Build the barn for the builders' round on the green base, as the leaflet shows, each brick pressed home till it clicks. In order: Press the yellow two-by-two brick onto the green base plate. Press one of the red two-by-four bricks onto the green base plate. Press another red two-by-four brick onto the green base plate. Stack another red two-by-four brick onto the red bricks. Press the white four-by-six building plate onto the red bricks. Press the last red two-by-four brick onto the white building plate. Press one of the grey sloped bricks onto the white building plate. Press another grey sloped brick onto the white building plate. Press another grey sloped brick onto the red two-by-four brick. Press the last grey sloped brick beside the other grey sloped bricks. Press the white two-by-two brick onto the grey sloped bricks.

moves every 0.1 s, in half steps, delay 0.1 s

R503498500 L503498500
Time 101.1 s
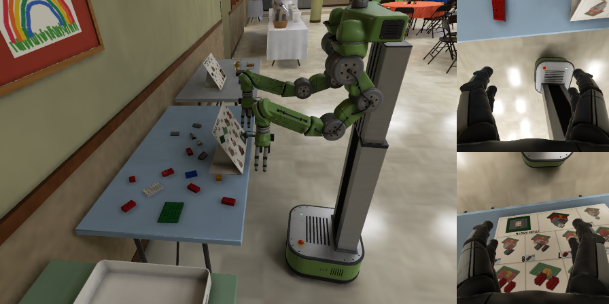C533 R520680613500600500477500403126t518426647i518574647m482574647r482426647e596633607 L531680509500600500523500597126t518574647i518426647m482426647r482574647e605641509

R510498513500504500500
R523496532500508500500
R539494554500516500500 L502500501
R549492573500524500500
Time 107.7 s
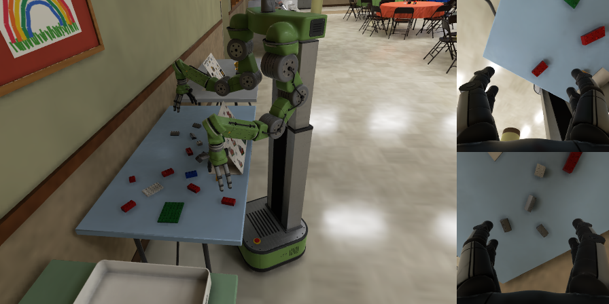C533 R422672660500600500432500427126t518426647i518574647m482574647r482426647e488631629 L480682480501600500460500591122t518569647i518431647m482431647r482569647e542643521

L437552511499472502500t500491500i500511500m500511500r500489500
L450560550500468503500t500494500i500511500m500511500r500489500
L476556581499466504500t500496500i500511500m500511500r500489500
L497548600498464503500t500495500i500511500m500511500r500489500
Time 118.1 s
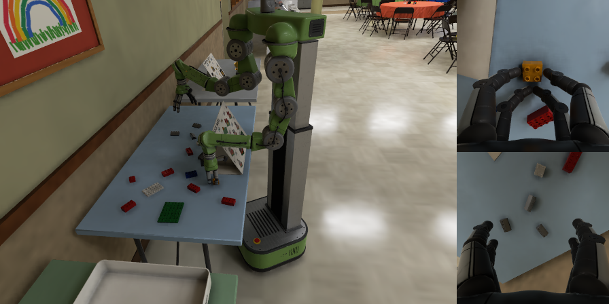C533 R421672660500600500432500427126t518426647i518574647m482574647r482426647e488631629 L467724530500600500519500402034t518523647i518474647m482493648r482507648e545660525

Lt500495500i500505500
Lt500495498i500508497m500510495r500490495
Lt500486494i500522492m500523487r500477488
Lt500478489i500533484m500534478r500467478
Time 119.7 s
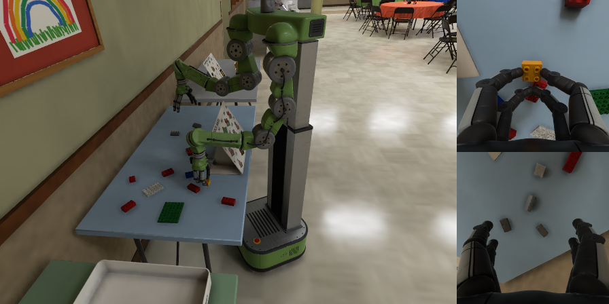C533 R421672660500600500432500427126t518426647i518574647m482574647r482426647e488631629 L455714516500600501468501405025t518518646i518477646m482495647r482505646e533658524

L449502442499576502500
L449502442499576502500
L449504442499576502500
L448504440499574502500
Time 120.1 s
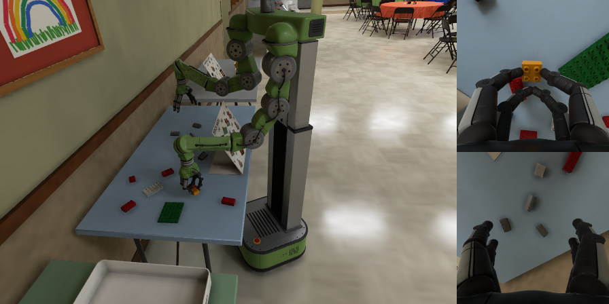C533 R421672660500600500432500427126t518426647i518574647m482574647r482426647e489631629 L443715503501600500421501439025t518518646i518477646m482495647r482505646e520654519

L448504440499572502500
L448504440499568502500
L454506445499558502500
L462508454500544503500
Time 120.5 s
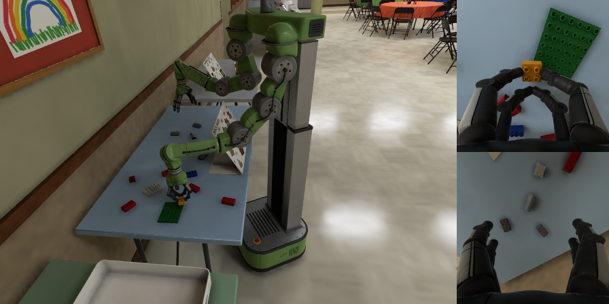C533 R421672660500600500432500427126t518426647i518574647m482574647r482426647e489631629 L431716490501600500401501487025t518518646i518477646m482495647r482505646e506647513

L472510468500532503500
L482512481499520502500
L495508491499510502500
hold
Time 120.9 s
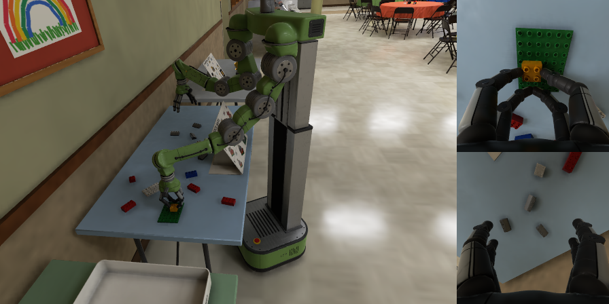C533 R421672660500600500432500427126t518426647i518574647m482574647r482426647e489631629 L425719483501600500400501509025t518518646i518477646m482495647r482505646e497641508

L503498500
hold
hold
L500502500
L500504500
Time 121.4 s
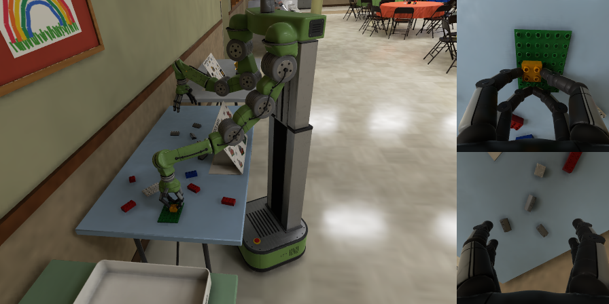C533 R422672660500600500432500427126t518426647i518574647m482574647r482426647e489631629 L425719483500600500400500510025t518518646i518477646m482495647r482505646e497641507

L501504498
L501504498
L503506500
L503508500
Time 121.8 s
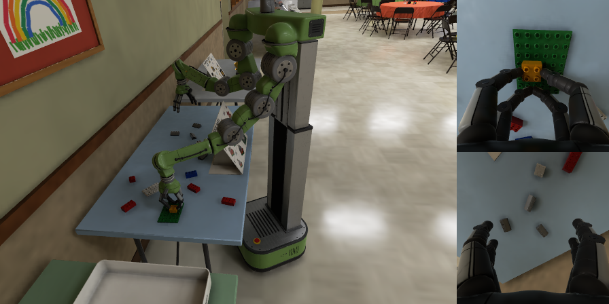C533 R421672660500600500432500427126t518426647i518574647m482574647r482426647e489631629 L425720483500600500400500510025t518518646i518477646m482495647r482505646e496640507

L503510500
L503508500
L504510501
L504514501
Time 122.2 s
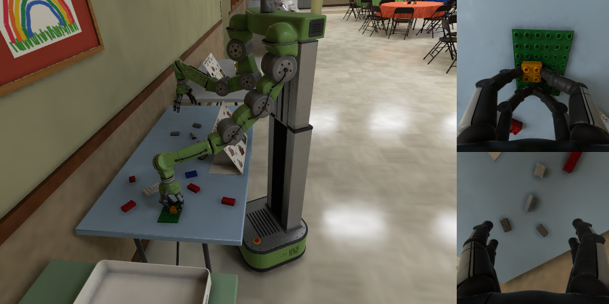C533 R422672660500600500432500427126t518426647i518574647m482574647r482426647e489631629 L425722483500600500400500510025t518518645i518477646m482495647r482505646e495640507

L506516502
L507518501
hold
hold
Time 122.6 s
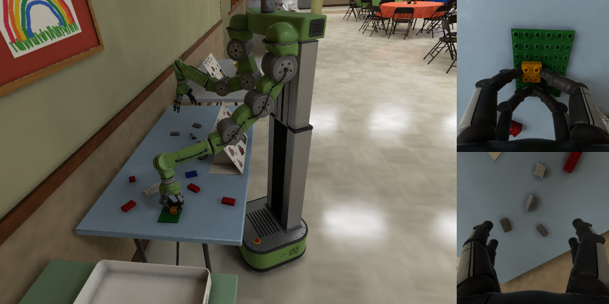C533 R422672660500600500432500427126t518426647i518574647m482574647r482426647e488631629 L425723483500600499400500509025t518518645i518477646m482495647r482505646e495640507

L506506499
L504500501
L503498500
hold
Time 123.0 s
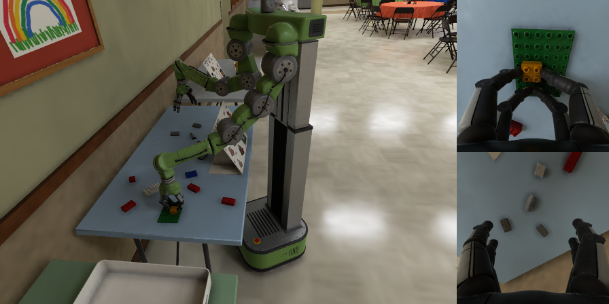C533 R421672660500600500432500427126t518426647i518574647m482574647r482426647e488631629 L425723483500600499400500509025t518518645i518477646m482495647r482505646e495640507

hold
hold
Lt500517501i500489501m500497500r500503500
Lt500521503i500486502
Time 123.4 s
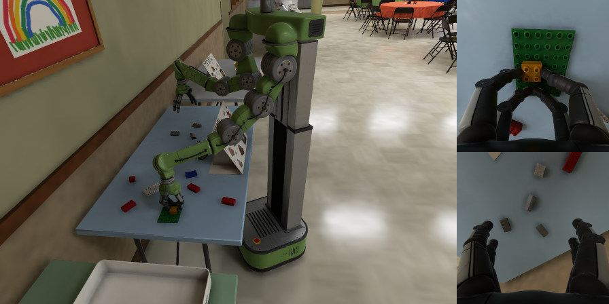C533 R421672660500600500432500427126t518426647i518574647m482574647r482426647e489631629 L425723483500600500400500510025t518518645i518477646m482495647r482505646e495640507

L503500500t500524503
Lt500522500i500486501r500501500
Lt500513498i500488500
Lt500505498i500489499
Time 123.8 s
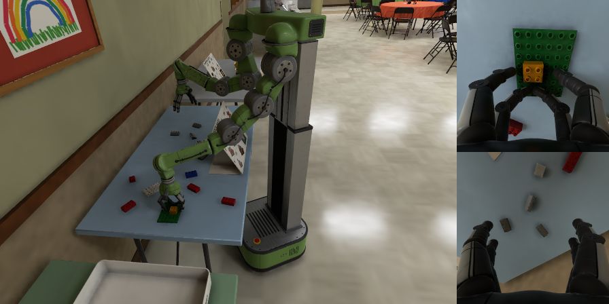C533 R421672660500600500432500427126t518426647i518574647m482574647r482426647e489631629 L425723483500600500400500510065t518545648i518463648m482492647r482508647e495640507

Li500491499
Lt500499500
hold
Li500499500
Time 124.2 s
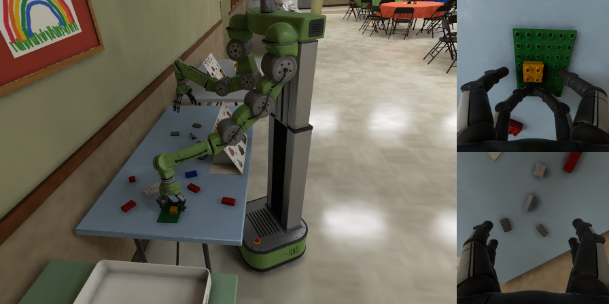C533 R421672660500600500432500427126t518426647i518574647m482574647r482426647e489631629 L425723483500600500400500510081t518550646i518452647m482492647r482508647e496640507

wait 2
L505474504
L508452512500504500500
L524452537500516500500
L539462567500526500500
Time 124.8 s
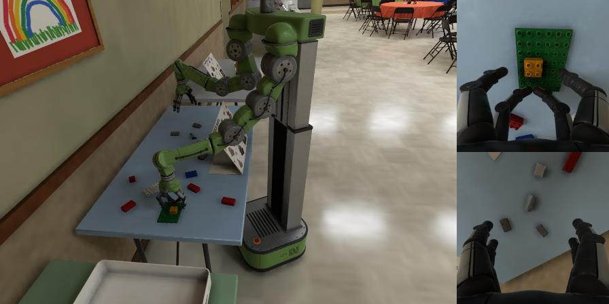C533 R421672660500600500432500427126t518426647i518574647m482574647r482426647e489631629 L425718484500600500401500511082t518549646i518451647m482492647r482508647e498641508

L550480588500536500500
L554498599500544500500
L553510596501544498500
L550514588501540498500
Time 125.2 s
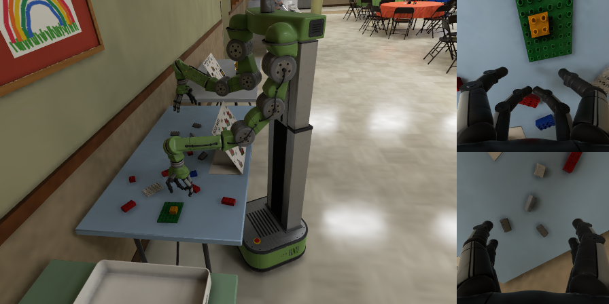C533 R422672660500600500432500427126t518426647i518574647m482574647r482426647e489631629 L435713502499600499407499536083t518549646i518451647m482492647r482508647e511649518

L543516575501532498500
L535516562501524498500
L525514543501516498500
L519516528500510500500
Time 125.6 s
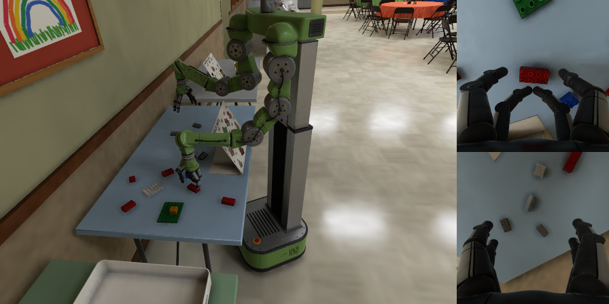C533 R421672660500600500432500427126t518426647i518574647m482574647r482426647e488631629 L444716519500600499418500558083t518549646i518451647m482492647r482508647e521653524

L510510513
L505504504503502500500
hold
hold
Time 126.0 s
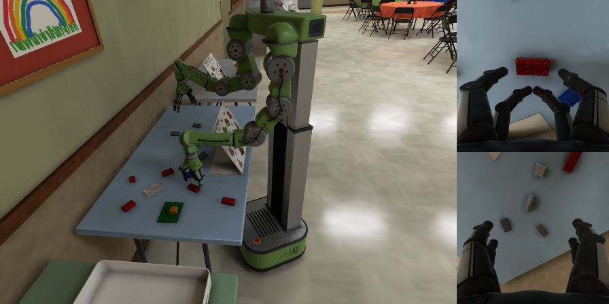C533 R421672660500600500432500427126t518426647i518574647m482574647r482426647e488631629 L446719523500600500421500562083t518549646i518451647m482492647r482508647e524654525

L500510500t500496500i500503500m500503500r500497500
L500520500t500493500i500505500m500504500r500496500
L503524500
L503522500t500494500i500505500
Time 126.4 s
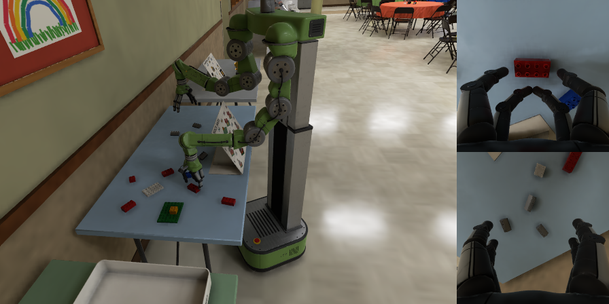C533 R421672660500600500432500427126t518426647i518574647m482574647r482426647e488631629 L446721523500600500421500562077t518546646i518453647m482493647r482507647e523654525

Lt500495500i500505500
L501502498t500495500i500505500
Lt500495500i500505500
Lt500495500i500505500
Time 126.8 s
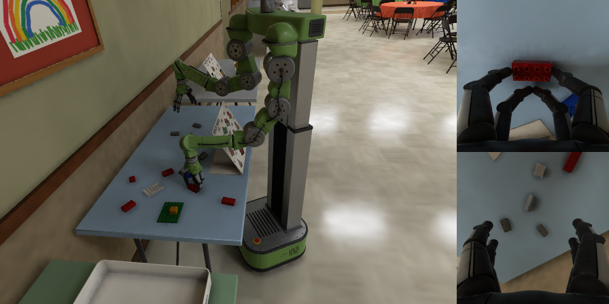C533 R421672660500600500432500427126t518426647i518574647m482574647r482426647e489631629 L446724523500600500421500562065t518539646i518458647m482493648r482507648e523654525

Lt500499500i500501500
Lt500491499i500515498m500516492r500484492
Lt500481495i500530493m500528483r500472483
Lt500473492i500539488m500535475r500465475
L501496498m500535476r500465476
L499482494t500474492i500538488m500535476r500465476
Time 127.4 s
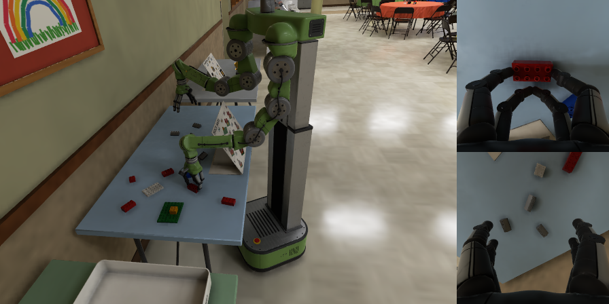C533 R421672660500600500432500427126t518426647i518574647m482574647r482426647e488631629 L446724523500600500421500562057t518535646i518462646m482495646r482505646e523654525

L494468488500496500500
L478466470500486500500
L462470449500476500500
L450476432500464500500
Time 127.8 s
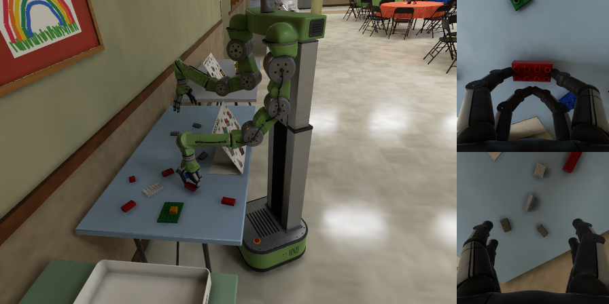C533 R422672660500600500432500427126t518426647i518574647m482574647r482426647e488631629 L442718518500600500417500556057t518535646i518462646m482495646r482505646e521653524

L442482423500456500500
L443486424499456502500
L450490432499460502500
L458494443499468502500
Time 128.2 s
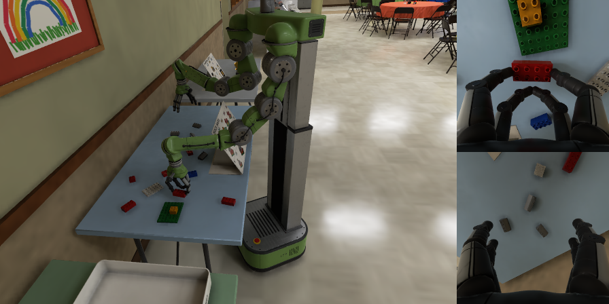C533 R421672660500600500432500427126t518426647i518574647m482574647r482426647e489631629 L429715502500600500404500527057t518535646i518462646m482495646r482505646e507647518

L465496451499476502500
L476502466499484502500
L485506478499490502500
L493506489
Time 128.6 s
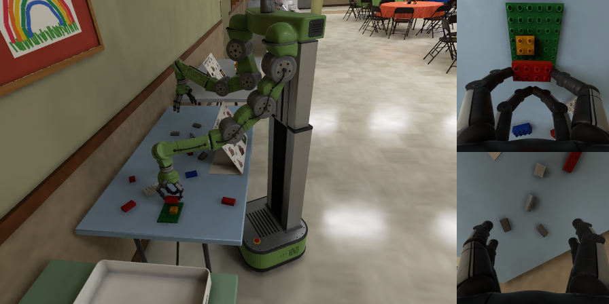C533 R421672660500600500432500427126t518426647i518574647m482574647r482426647e489631629 L422715493500600500401500511057t518535646i518462646m482495646r482505646e497641512

L500500497500498500500
hold
hold
L503502500
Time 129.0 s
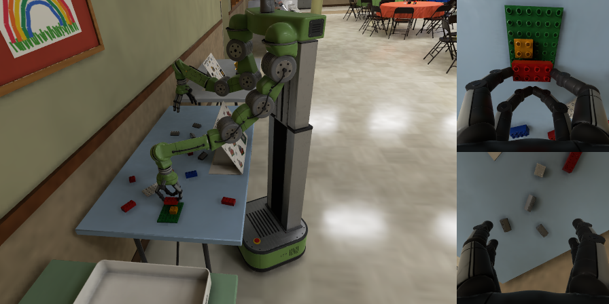C533 R421672660500600500432500427126t518426647i518574647m482574647r482426647e489631629 L421716492500600500400500509057t518535646i518462646m482495646r482505646e495640511

L503508500
L503514500
L503518500
L501518498
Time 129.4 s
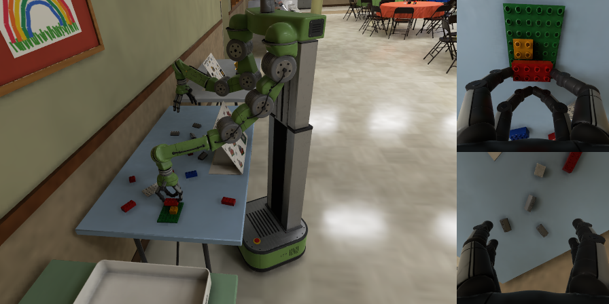C533 R421672660500600500432500427126t518426647i518574647m482574647r482426647e489631629 L421718492500600500400500509057t518535646i518462646m482495646r482505646e495640511

L501514496
L502510497
L503508500
L503506500
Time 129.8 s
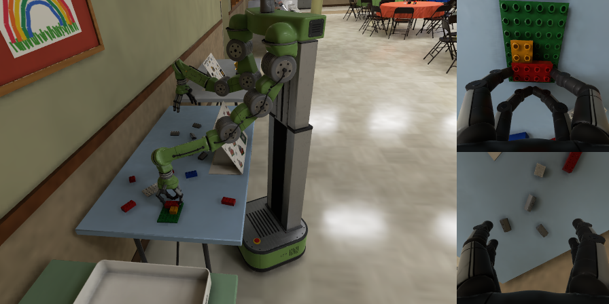C533 R421672660500600500432500427126t518426647i518574647m482574647r482426647e489631629 L421721491500600500400500509057t518535646i518462646m482495646r482505646e494639511

L504510501
L506514499
L507520501500502500500
L510526500
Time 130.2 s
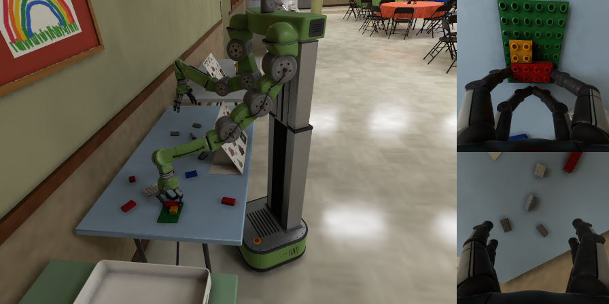C533 R422672660500600500432500427126t518426647i518574647m482574647r482426647e489631629 L421722491499600499400500509057t518534646i518461646m482495646r482505646e493639511

L512530502
L512530502
hold
L510512500
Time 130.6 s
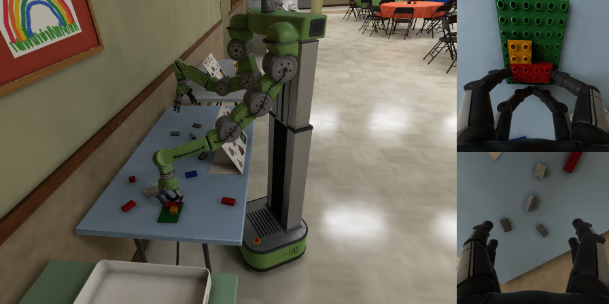C533 R422672660500600500432500427126t518426647i518574647m482574647r482426647e488631629 L421723492499600498400499509057t518533645i518461645m482495646r482505646e493639511

L507500501
L506500499
hold
hold
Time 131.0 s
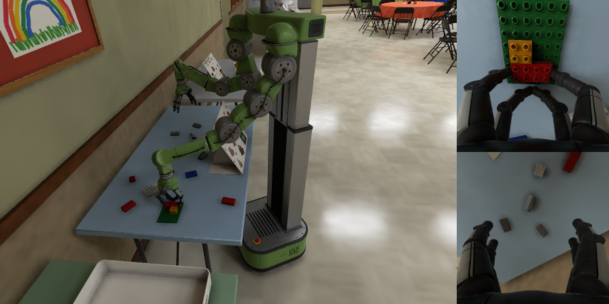C533 R421672660500600500432500427126t518426647i518574647m482574647r482426647e488631629 L421723491500600499400500510057t518534645i518461646m482495646r482505646e493639511

hold
Lt500497500i500515499m500516492r500484492
Lt500522500i500486500m500497500r500503500
Lt500524499
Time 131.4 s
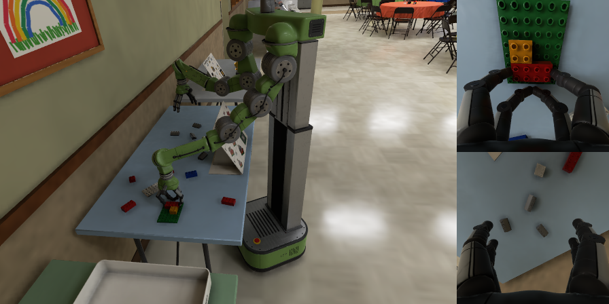C533 R422672660500600500432500427126t518426647i518574647m482574647r482426647e489631629 L421723492500600499400500510059t518536646i518461646m482495647r482505647e493639511

Lt500523498
Lt500503500r500501500
Lt500493501i500500501
Lt500490502i500502501
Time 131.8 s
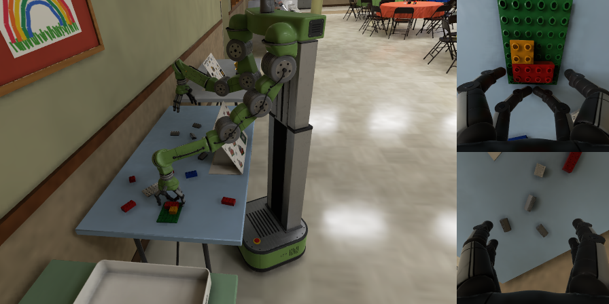C533 R421672660500600500432500427126t518426647i518574647m482574647r482426647e489631629 L421723492500600500400500510095t518559645i518448646m482492646r482508646e493639511

Li500503501
hold
hold
L503474500
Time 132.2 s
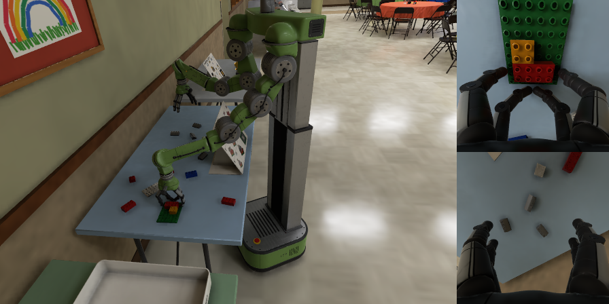C533 R421672660500600500432500427126t518426647i518574647m482574647r482426647e489631629 L421723492500600500400500510083t518549647i518450647m482492646r482508646e493639511

L509450502
L528440507
L550442512
L567460515
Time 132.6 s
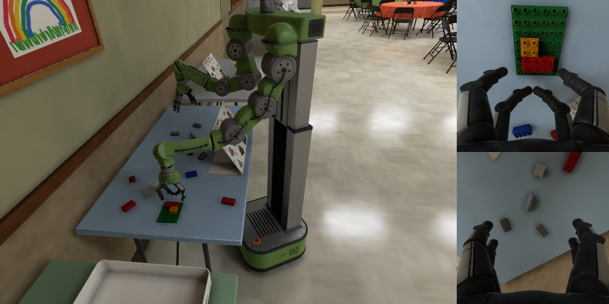C533 R421672660500600500432500427126t518426647i518574647m482574647r482426647e489631629 L425713493499600499400499510083t518549647i518451647m482492646r482508647e499642512

L572486516
L560508515
L542518511
L522512505
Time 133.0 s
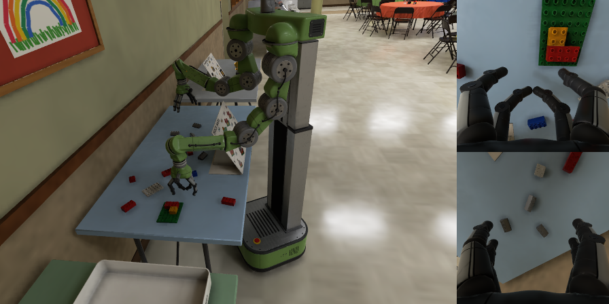C533 R422672660500600500432500427126t518426647i518574647m482574647r482426647e489631629 L438711496499600499400499510083t518549647i518451647m482492646r482508647e513649516

L507504501
hold
hold
hold
R503488500e500488500 L503488500e501496498
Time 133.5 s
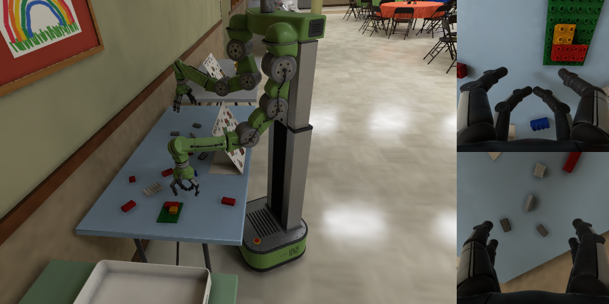C533 R421672660500600500432500427126t518426647i518574647m482574647r482426647e489631629 L440712496500600500400500510083t518549647i518451647m482492646r482508647e515650516

R503472500e500474500 L503472500e501484498
R503460500e497468500 L503460500e500472500
R503462500e497468500 L503464500e500468500
R504468498e497470500 L503468500e500470500
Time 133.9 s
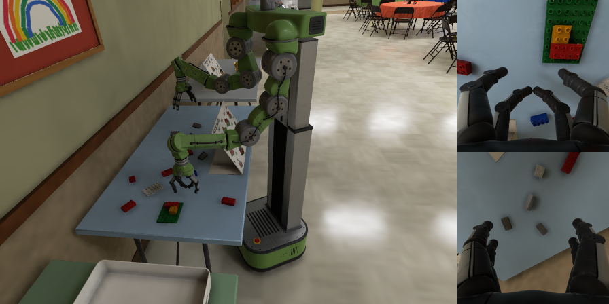C533 R421667660500600500432500427126t518426647i518574647m482574647r482426647e488627629 L440707496500600500400500510083t518549647i518451647m482492646r482508647e515647516

R502472497e498472499 L503472500e498472499
R501472498e497472500 L501474498e500472500
R503478500e500476500 L501480498e500472500
R503490500e501486498 Le500480500
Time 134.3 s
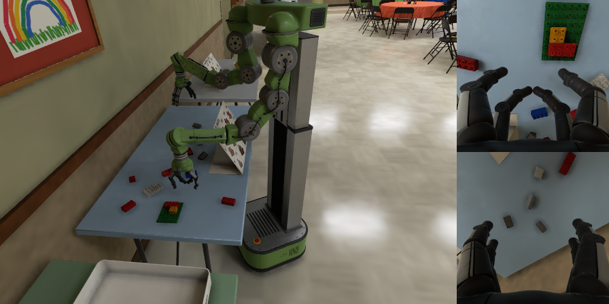C533 R421660660500600500432500427126t518426647i518574647m482574647r482426647e488620629 L440700496500600500400500510083t518549647i518451647m482492646r482508647e515640516

Re500498500 L503498500
Re500500500 Le501500498
hold
hold
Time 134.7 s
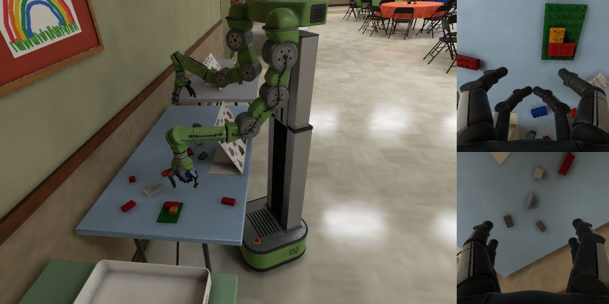C533 R421659660500600500432500427126t518426647i518574647m482574647r482426647e489618629 L440699496500600500400500510083t518549647i518451647m482492646r482508647e515638516

L524506496500472500500
L546514491500444500500
L554518490502430501500
L553516488502422501500
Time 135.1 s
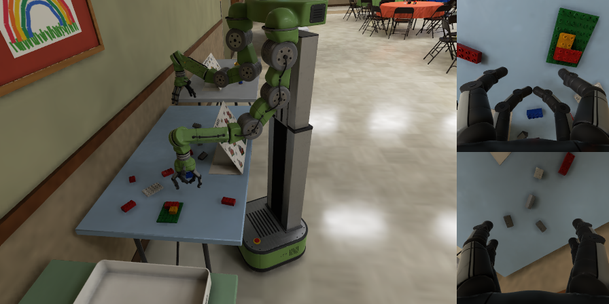C533 R421659660500600500432500427126t518426647i518574647m482574647r482426647e489618629 L444701495500600500401500489083t518549647i518451647m482492646r482508647e519640517

L552516490500418500500
L546514491501418498500
L542514492501418498500
L542514492500418500500
